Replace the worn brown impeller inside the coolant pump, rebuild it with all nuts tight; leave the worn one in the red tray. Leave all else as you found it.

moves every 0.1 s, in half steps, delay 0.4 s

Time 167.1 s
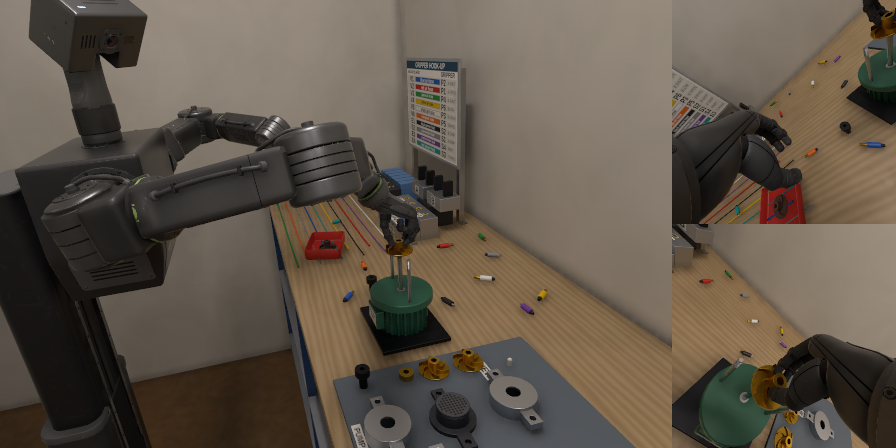C521 R525599465500600500597500523013t513524604i520550605m505550605r491535548l482535543e492534386 L482590526500600500403500477032t512483604i520439605m505438605r492466556l482467550e398543566

R497570496
R497550496
R498530498
R498514498
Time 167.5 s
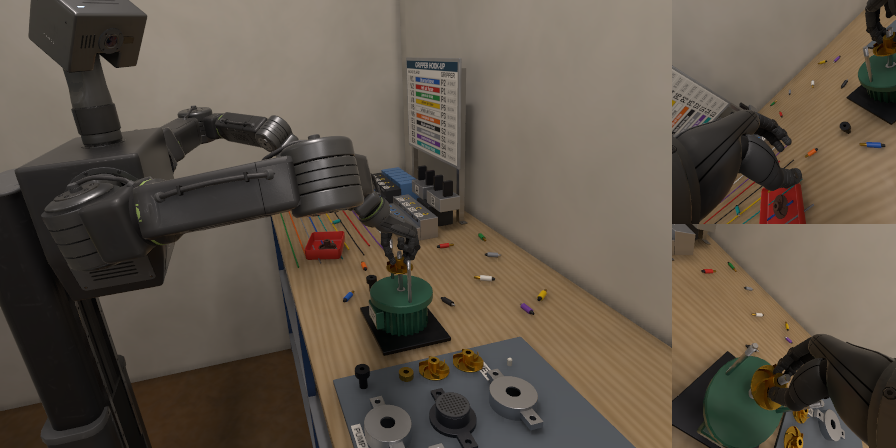C521 R525611465500600500597500523013t513524604i520550605m505550605r491535548l482535543e492541388 L482590526500600500403500477032t512483604i520439605m505438605r492466556l482467550e398543566

hold
hold
hold
Rt501511497i499495498m499495498r500501499
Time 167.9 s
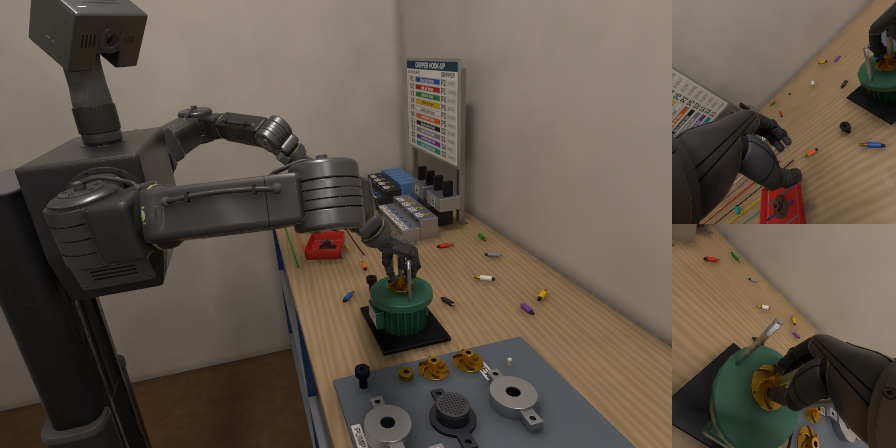C521 R525619465500600500597500523013t513524604i520550605m505550605r491535548l482535543e493545389 L482590526500600500403500477032t512483604i520439605m505438605r492466556l482467550e398543566

R498494498t500504499i500498499m500498499r500501500
R497484496t500499500i500501500m500501500r500499500
R497470496t500499500i500501500r500499500
R497446496t500498500i500502500m500502500
